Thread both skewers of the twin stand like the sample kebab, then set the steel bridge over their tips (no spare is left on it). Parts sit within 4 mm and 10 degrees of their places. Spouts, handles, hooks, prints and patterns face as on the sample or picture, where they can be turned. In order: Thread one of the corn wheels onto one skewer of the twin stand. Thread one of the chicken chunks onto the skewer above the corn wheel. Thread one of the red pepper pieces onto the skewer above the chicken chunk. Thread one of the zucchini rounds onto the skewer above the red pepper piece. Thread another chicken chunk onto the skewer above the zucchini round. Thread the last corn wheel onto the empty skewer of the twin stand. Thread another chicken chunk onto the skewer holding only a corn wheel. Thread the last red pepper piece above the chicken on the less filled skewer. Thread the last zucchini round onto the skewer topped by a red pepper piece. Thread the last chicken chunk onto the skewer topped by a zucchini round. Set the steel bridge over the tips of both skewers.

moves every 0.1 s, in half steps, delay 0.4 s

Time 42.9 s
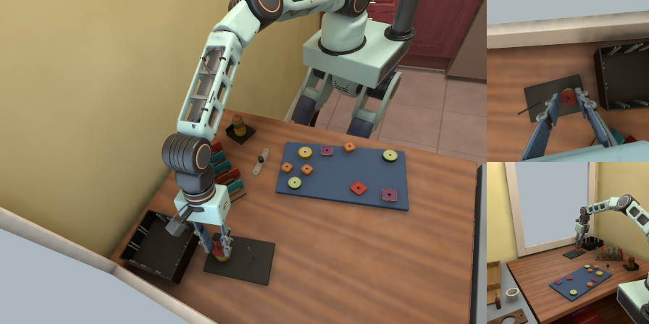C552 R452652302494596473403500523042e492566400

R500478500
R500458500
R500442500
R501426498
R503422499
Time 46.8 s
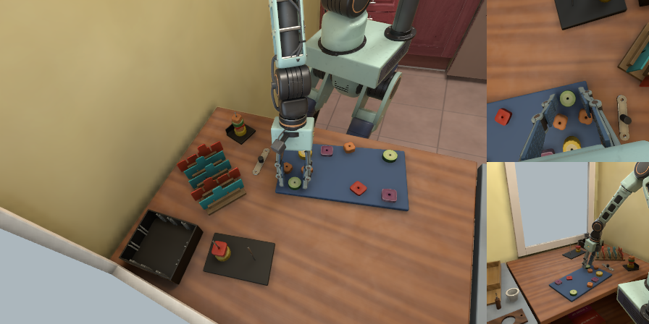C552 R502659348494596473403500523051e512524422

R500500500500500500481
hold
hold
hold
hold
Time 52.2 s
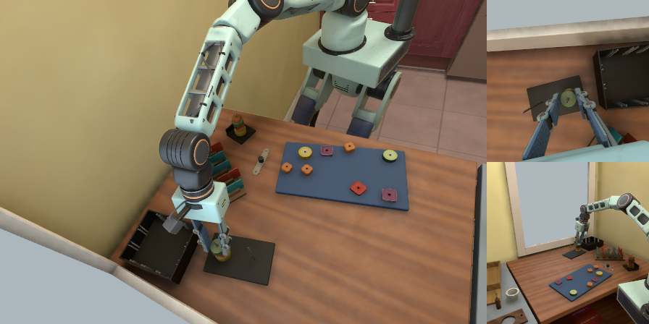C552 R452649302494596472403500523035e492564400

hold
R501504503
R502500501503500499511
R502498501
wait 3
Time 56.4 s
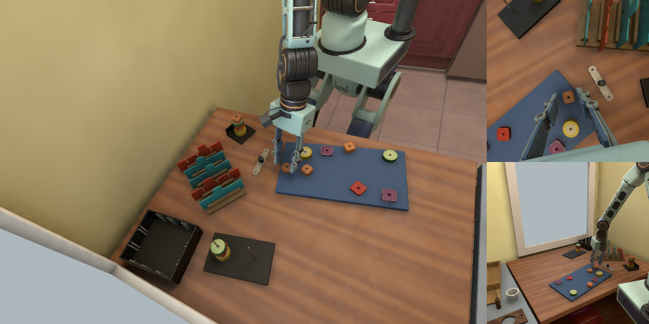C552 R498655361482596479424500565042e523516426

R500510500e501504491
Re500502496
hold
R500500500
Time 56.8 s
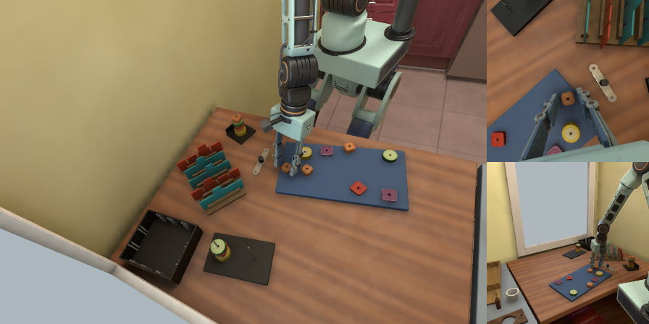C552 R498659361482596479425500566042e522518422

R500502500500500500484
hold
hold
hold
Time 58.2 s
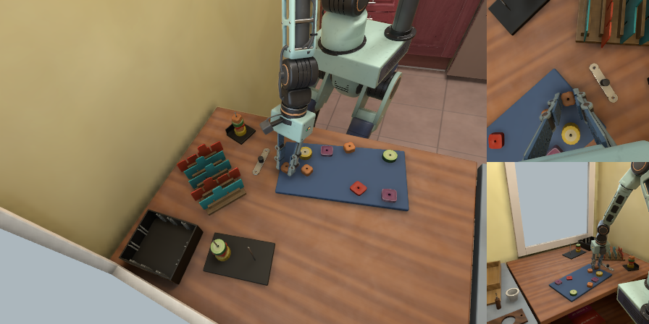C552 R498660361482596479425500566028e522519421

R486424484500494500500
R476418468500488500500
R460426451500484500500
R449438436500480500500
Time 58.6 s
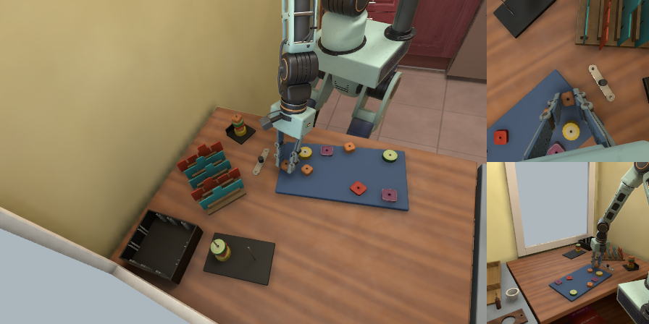C552 R498655361482596479425500566028e523517425

R442456427498478499500
R439466421498478499500e436538480
R438478419499478502500e433548471
R433486416499478502500e437556462
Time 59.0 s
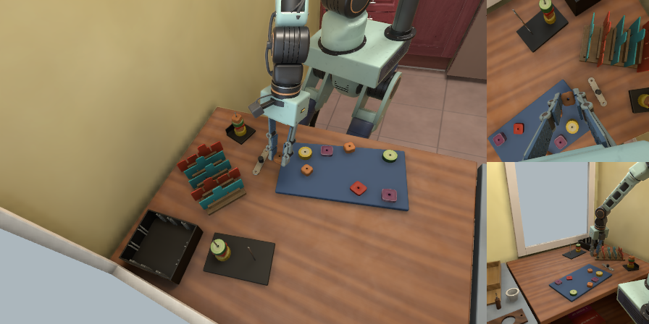C552 R493638354483596478420499560028e522514434

R434492417497480501500e443560456
R436494418497480501500
R436496418499478502500
R438500419498480503500
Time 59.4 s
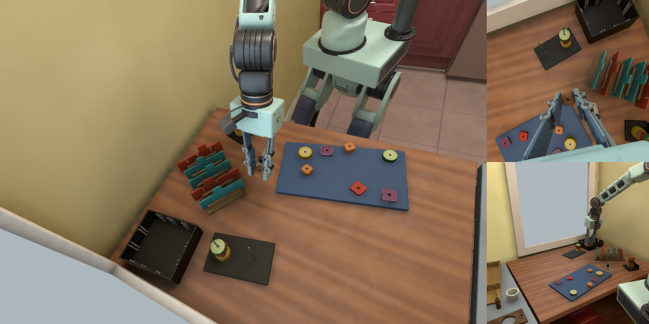C552 R480630338488596476411500546028e509522430

R442500427496486502500
R447500435496490502500
R458500447
R468498458
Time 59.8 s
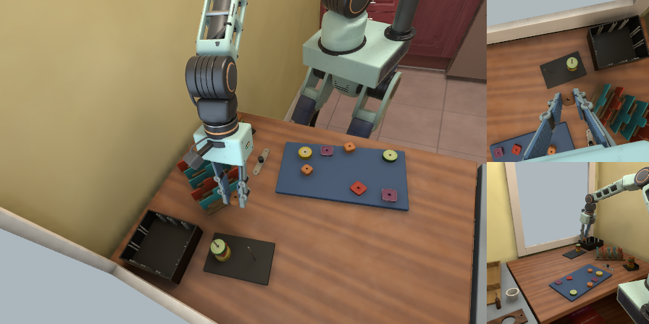C552 R466629320493597475405501531028e497537418

R480496473
R486500484
R493500493
hold
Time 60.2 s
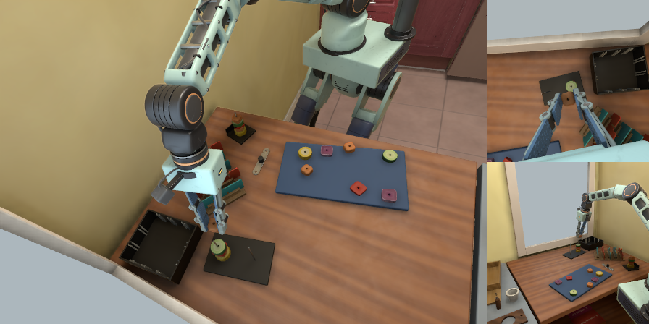C552 R455629306495596474403501523028e494553405

hold
hold
hold
R502508501
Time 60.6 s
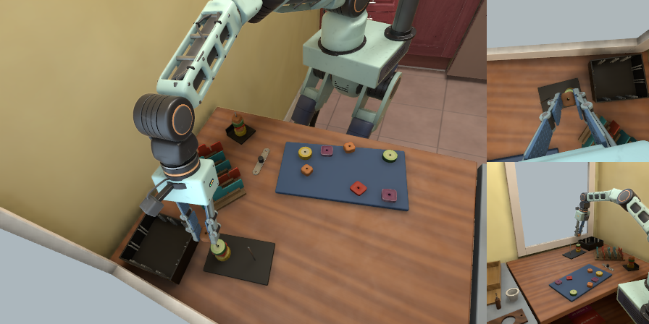C552 R452629302494596473403500523028e495559400

R502516501
R502526501
R503530502
R502526501
R500520500
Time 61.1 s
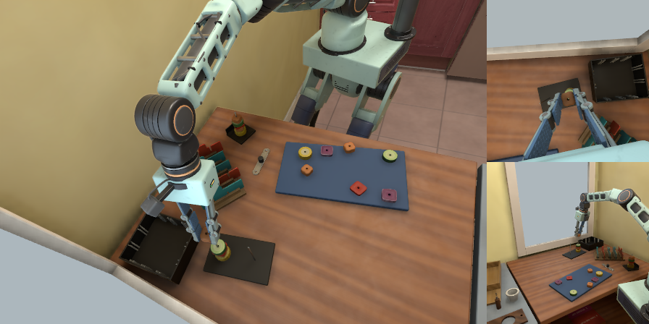C552 R452630302494596473403500523028e494559400

R500516500
R502518501
R502526501
R500536500
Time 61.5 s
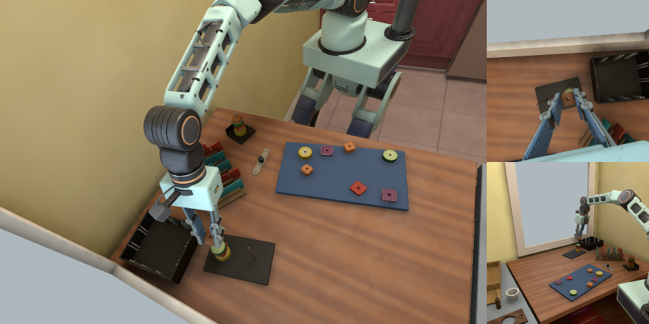C552 R452636302493596473403500523028e493560401

R502544501
R501540503
R501530503
R501522503
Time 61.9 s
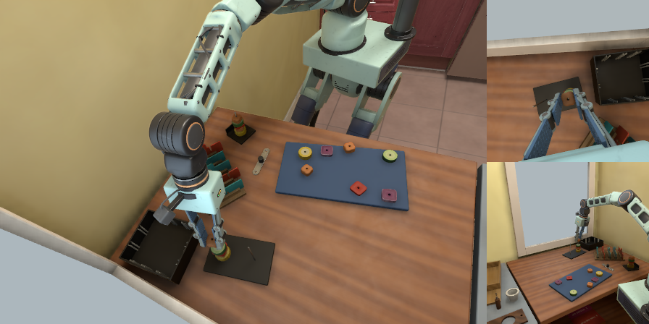C552 R452640302493596472403500523028e493561401

R501514503
hold
hold
R502502501
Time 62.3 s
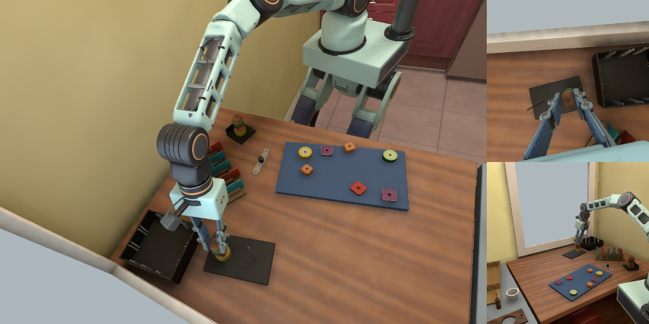C552 R452646302493596472403500523028e492563401

R502498501503500499511
hold
R500498500
hold
hold
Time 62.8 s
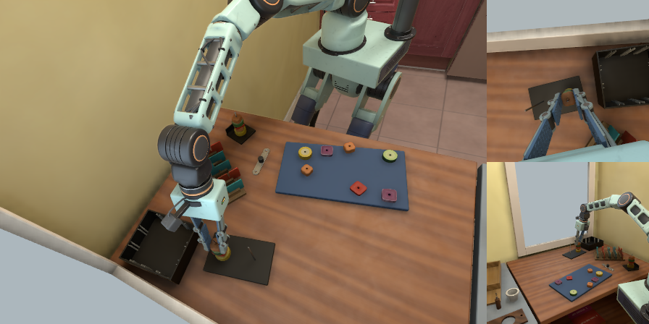C552 R452647302493596473403500523028e492563401

hold
R500490500
R500478500e497496505
R502456501
R505444508500500500514
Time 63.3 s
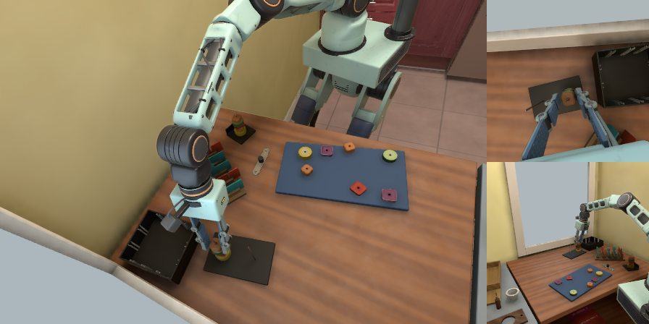C552 R452646302493596473403500523039e492563400

R521442526
R540452545500504500500
R555464562500510500500
R566480576501514498500
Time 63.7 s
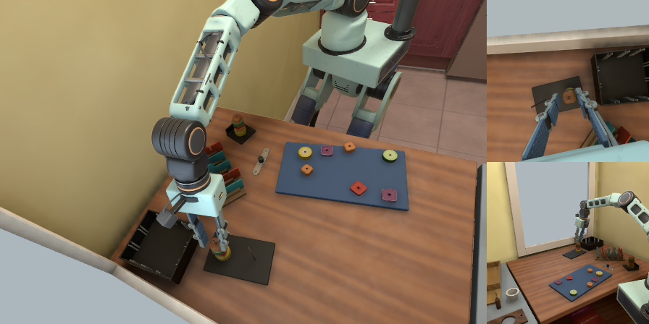C552 R453640303493596473403500523039e492562401

R570494583501518498500
R573500585501520498500
R573502585501520498500e548432555
R571502582501520498500
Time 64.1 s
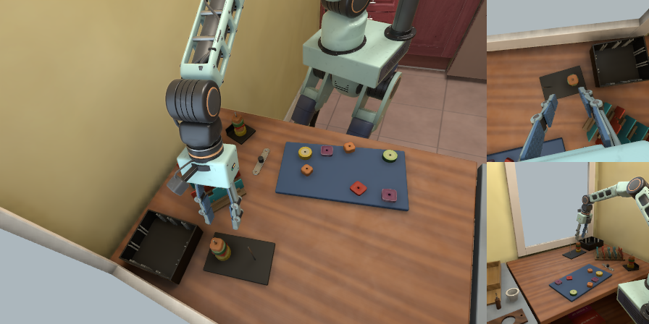C552 R462631313491596473404499528053e495545411

R571500582502520497500
R573500583504520498500
R571502582503518499500
R573506583503518499500
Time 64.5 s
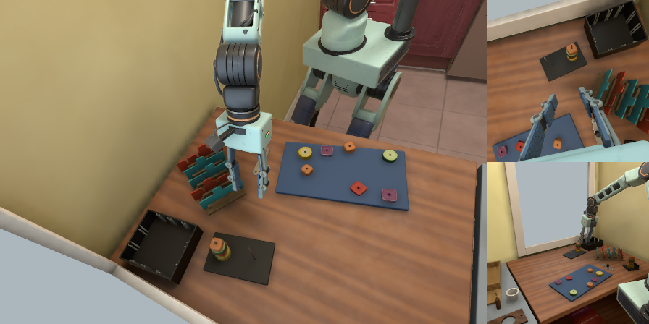C552 R478630332488596474409500542053e505527425

R571512582501520498500
R570522580501520498500
R567536574501520498500
R559550567504518498500
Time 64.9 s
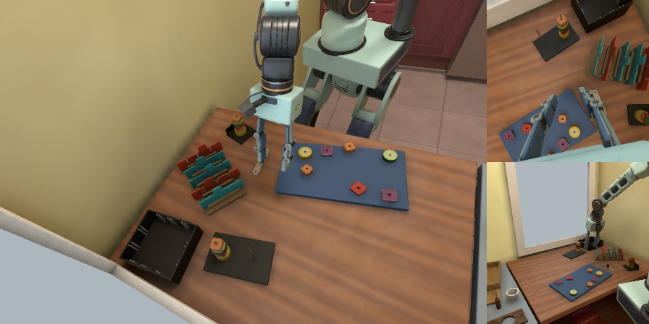C552 R493630349484596476416500555053e520515435

R542562549504512498500
R529570533501508498500
R515564517
R507552507e475516458
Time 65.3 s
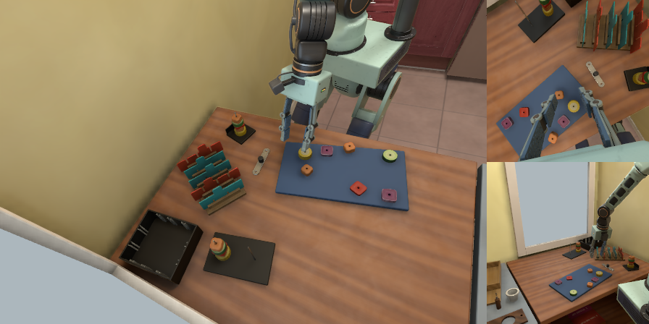C552 R508637366481596478426500567053e536508442

R503536502
R502520501
R502510501
R499504502
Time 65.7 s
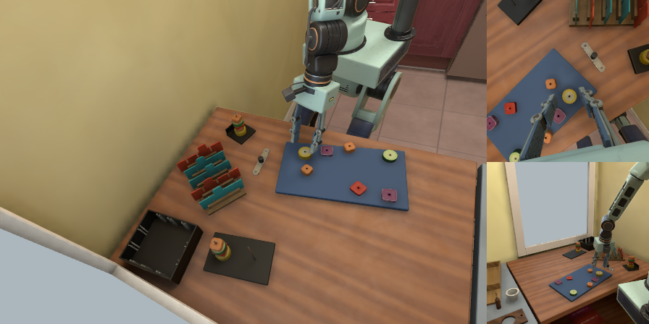C552 R513650373481596480429500570053e536510436

hold
hold
hold
R498508499
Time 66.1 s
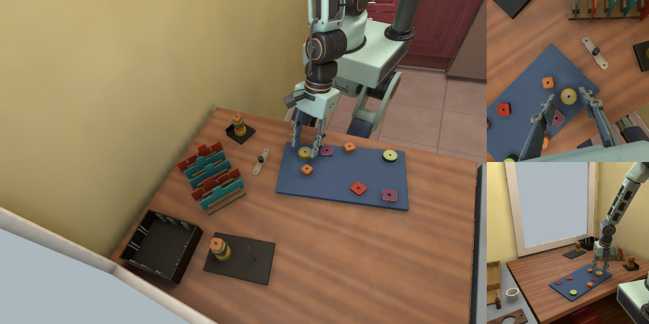C552 R514655373481596480429500571053e533511431

R497516498
R497520498
R498520499
R500516500
R500512500
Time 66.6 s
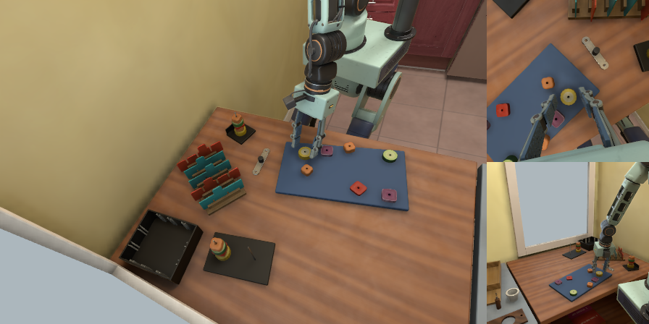C552 R513656373481596480429500571053e533512430

hold
hold
hold
R500500500502500501482
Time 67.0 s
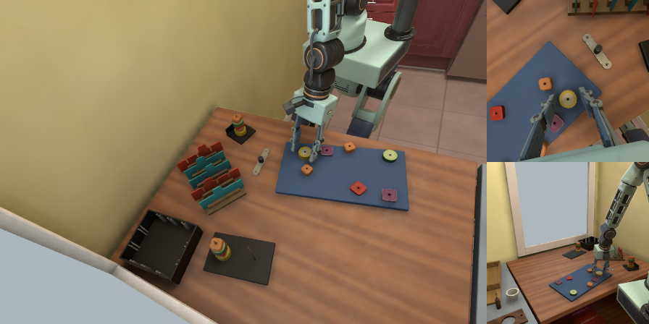C552 R513660372481596480429500571053e533514425

hold
hold
hold
hold
R500500500500500500493
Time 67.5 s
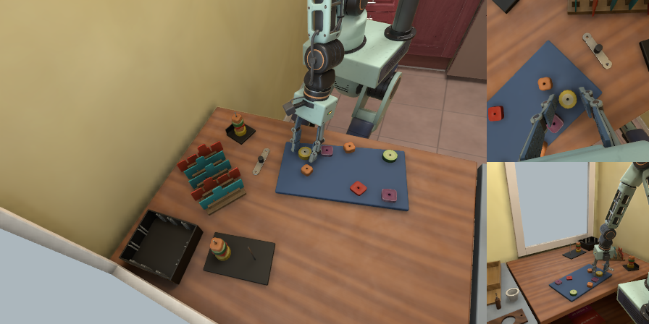C552 R513660372480596481429500571051e533514424

R500500500500500500504
hold
hold
hold
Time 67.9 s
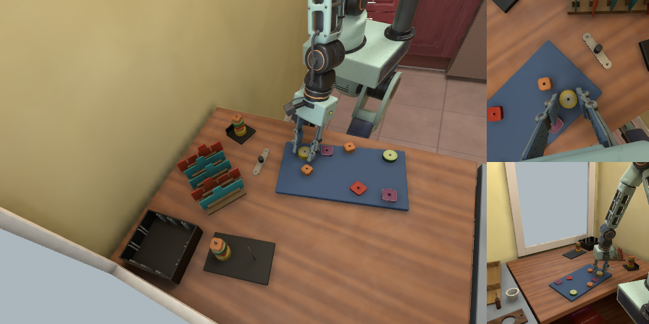C552 R513660372480596481429500571039e533514424

hold
R500490500
R500478500
R500458500
R497440493
R490424482498496499500
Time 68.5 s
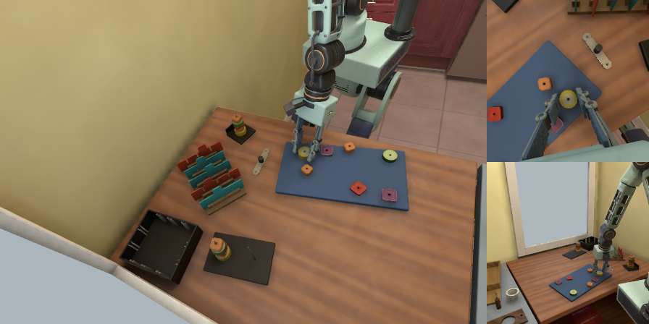C552 R513660372480596481429500571039e533514424

R481416466498490499500
R471424446501484498500
R463438428501480498500
R456456417500478500500
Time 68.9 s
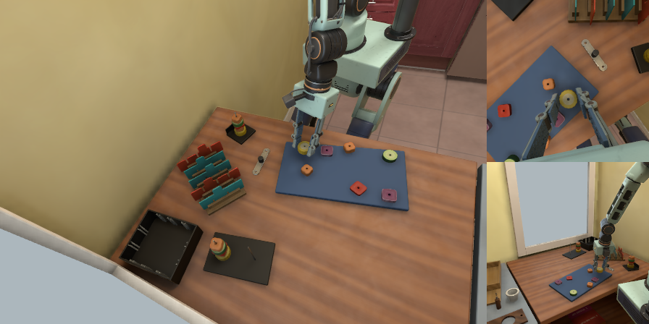C552 R513651372480596481429499571039e534511433

R454466413499478502500e439526473
R451476409497478501500
R448484407497478501500
R450492404497478501500
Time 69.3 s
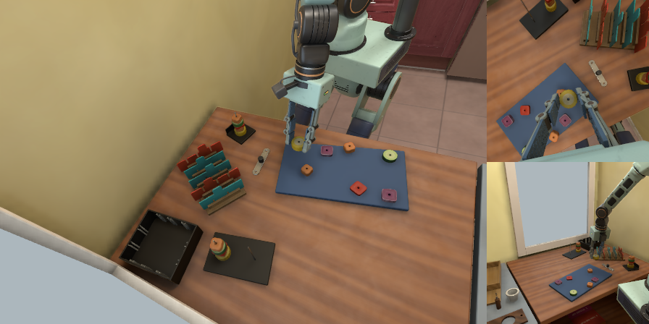C552 R507635361483596479422500563039e533509440

R450496404499480502500
R449498405499480502500
R450500408497478501500
R450500408497478501500
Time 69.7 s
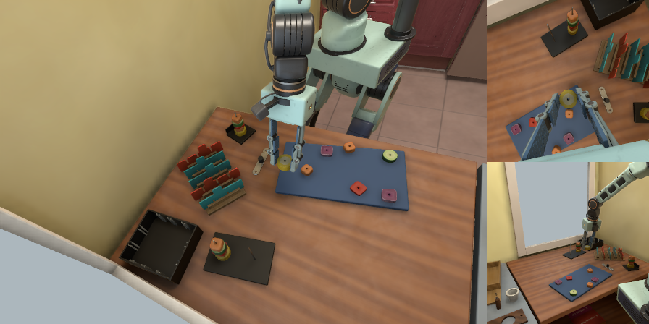C552 R497629342487596477413500549039e518516432

R451500409497482501500
R457500415498486503500e472572439
R461500425498492503500
R467498441496496502500
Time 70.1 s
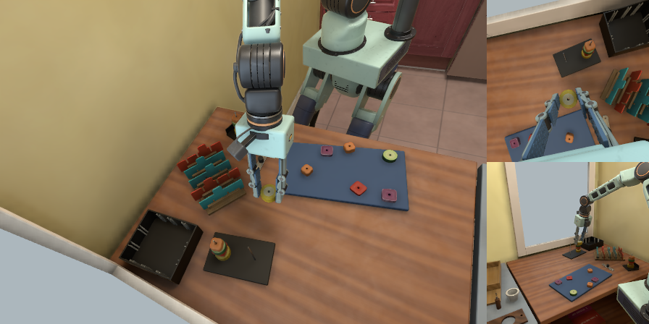C552 R486628321491596475406500534039e506529419

R474498455
R483498470
R493500481
R495500492
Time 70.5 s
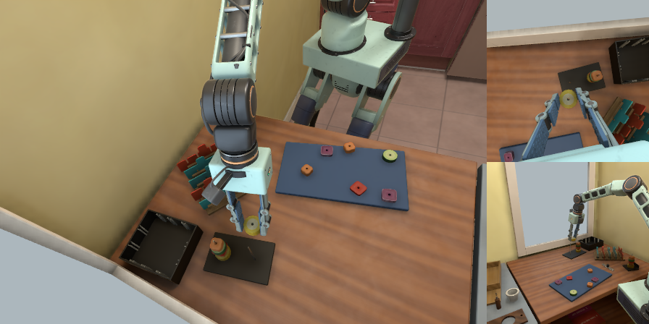C552 R476628303494596474403500524039e499545406

hold
hold
hold
hold
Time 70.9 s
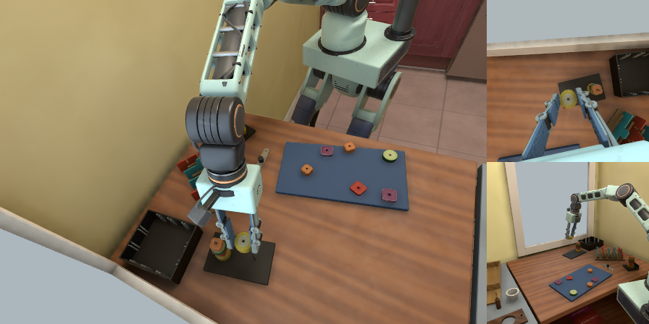C552 R472629296494596473403500523039e500553399

R503508502
R506518506
R505528508
R501532506
R500530504
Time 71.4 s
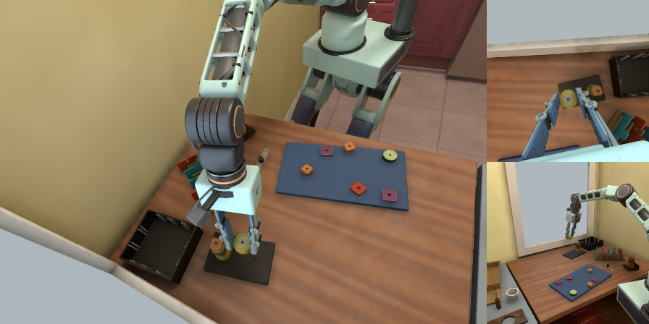C552 R472629296493596473403500523039e500553399

R501522503
R502518501
R500522500
R500538500
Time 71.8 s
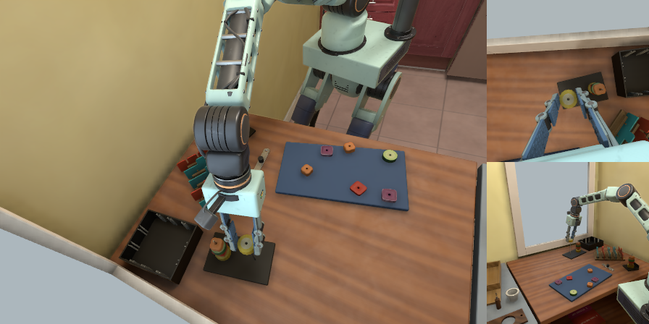C552 R473635297493596473403500523039e499553400

R502558501
R503576502
R502582504
R502580504
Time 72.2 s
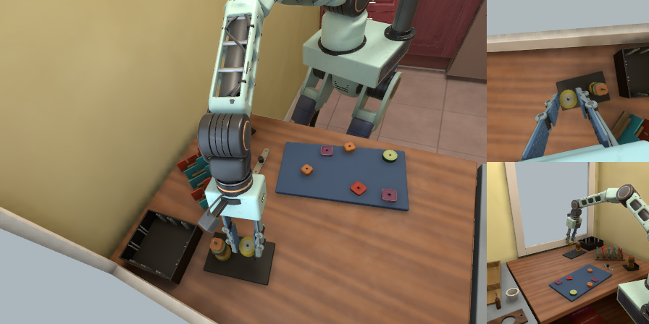C552 R473638297493596472403500523039e499554400

R502582504504500498500
R503572502
R502562504
R502548504e492526495
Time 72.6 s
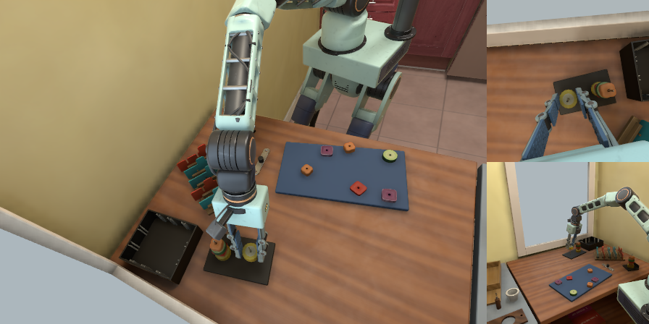C552 R473649297493596472403500523039e497557399

R503538502
R503528502
hold
hold
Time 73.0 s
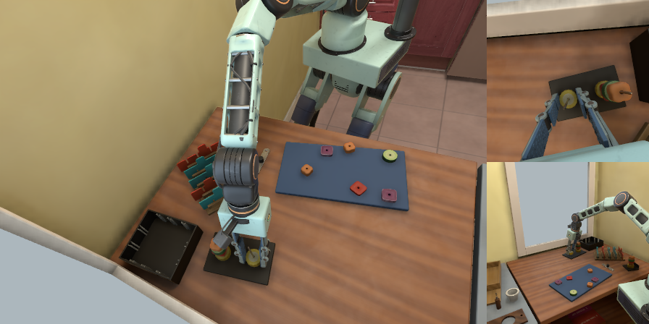C552 R473660297493596472403500523039e496562397

R503512502
R502500501501500498511
R502498501
hold
hold
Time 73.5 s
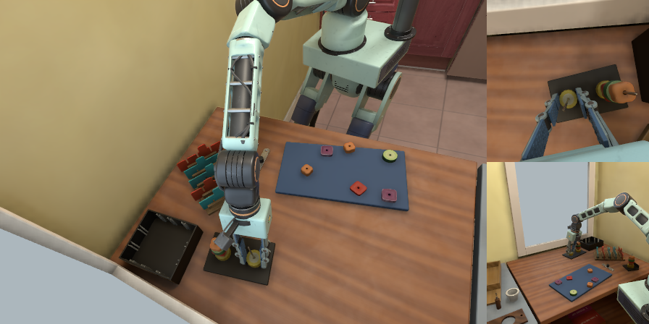C552 R473661297493596472403500523039e496564396

hold
hold
R500490500
R500478500
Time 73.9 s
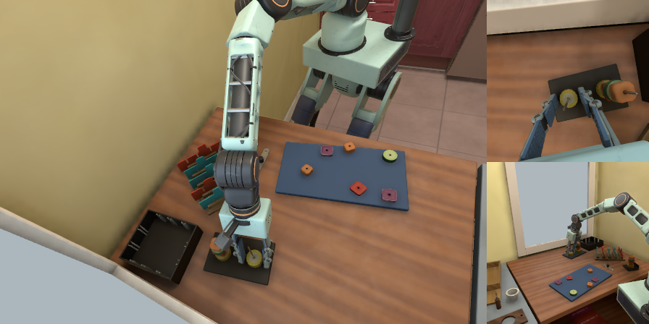C552 R473661297494596473403500523050e496563397

R500458500
R500442500
R500426500
R499420502
R506426509
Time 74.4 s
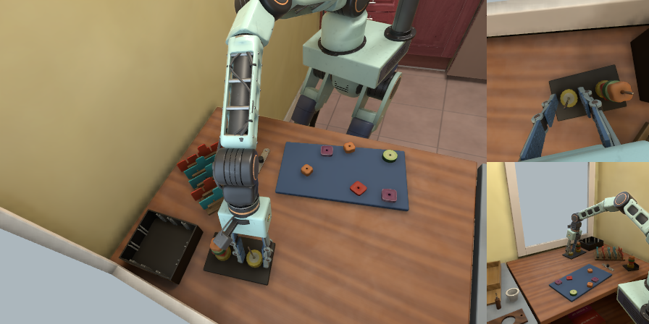C552 R473658297494596473403500523050e496562397

R513440520502500501492
R530452543502506501500e506442542
R544464564501512498500e513424558
R552476579501518498500e526416562
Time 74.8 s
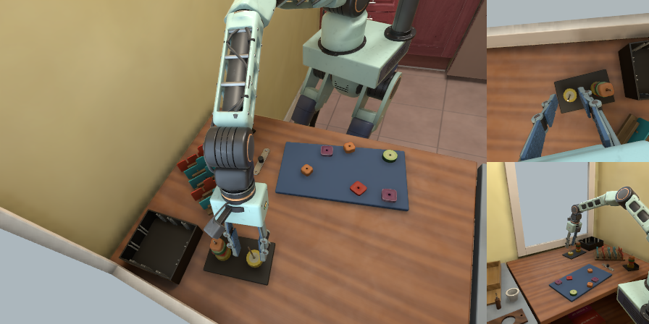C552 R473643297494596473403500523050e498555399

R556488586500524500500e539418561
R559496590501526498500
R559500590501526498500
R556504586503526499500
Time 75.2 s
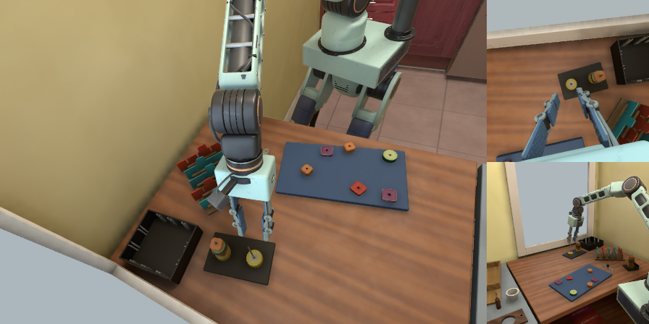C552 R479632306492596473404500527043e500542408

R560510588503526499500
R558516587503526499500
R556526586503526499500
R553538580501526498500
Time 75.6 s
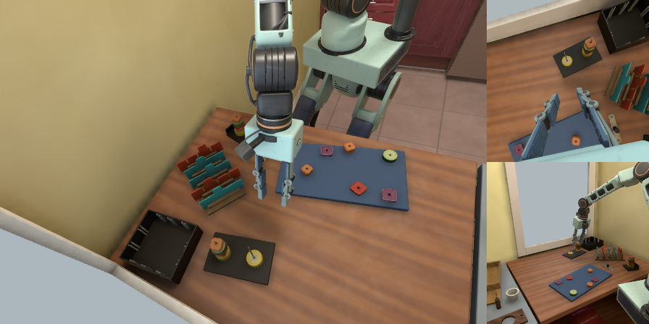C552 R491630325487596474411500545042e511525421

R545550570501524498500
R536560554503518499500
R523562534503512499500e497510472
R513560520
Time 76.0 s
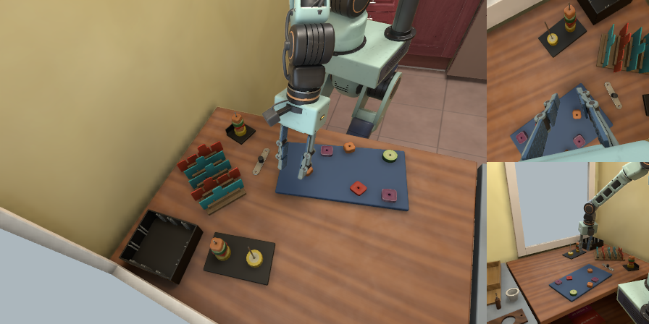C552 R504634344482596478421500562042e525514429

R505548508
R503534502
R502520501
R500508500
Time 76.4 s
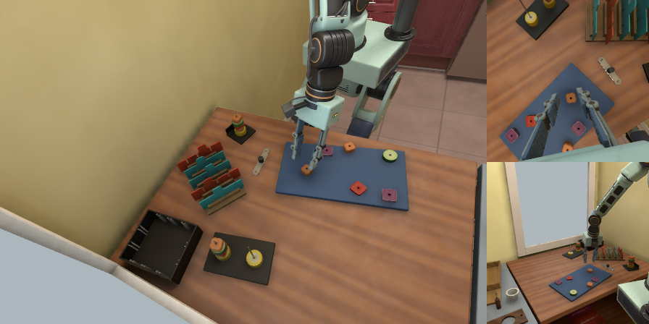C552 R512646356480596481431500572042e530513428

hold
hold
hold
hold
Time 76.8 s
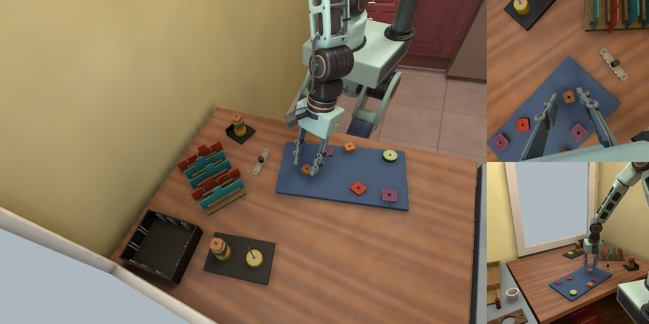C552 R513654357480596481431500572042e529516422

R497508501
R497516501500502500500
R500522500
R500522500
R500516500
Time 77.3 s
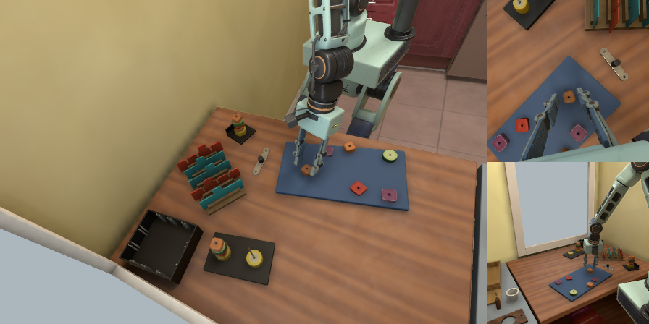C552 R513655357480596481431500573042e529516422

R500510500
R500504500
hold
hold
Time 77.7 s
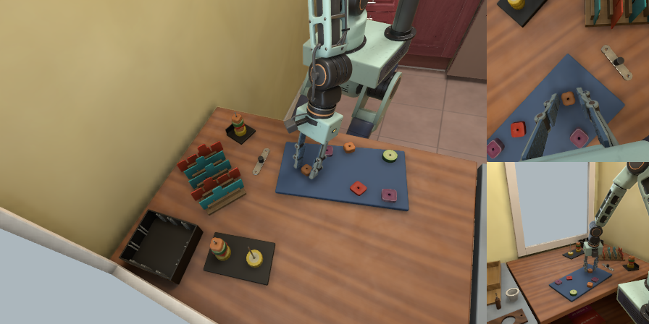C552 R512659357480596481432500573042e529518418

R500500500500500500484
hold
hold
hold
R500500500500500500497
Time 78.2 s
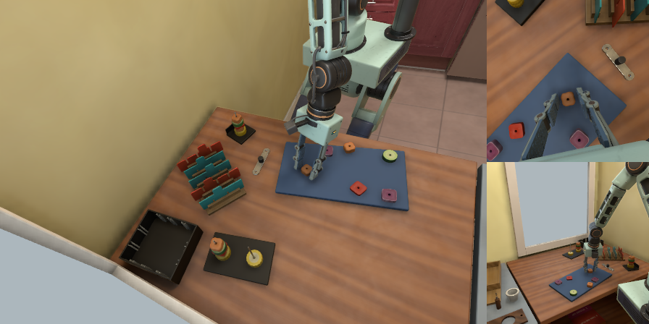C552 R512660357480596481432500573042e529519417

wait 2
R500492500
R498480499
R498460499
R498444496500498500500
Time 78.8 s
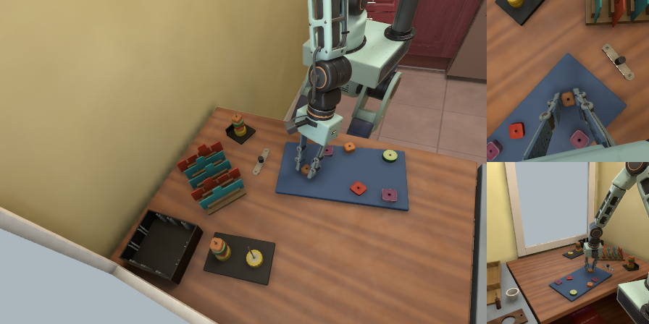C552 R513660357480596481432500573028e529519417

R491426485500494500500
R481420471500488500500
R468424451501480498500
R457438434501474498500
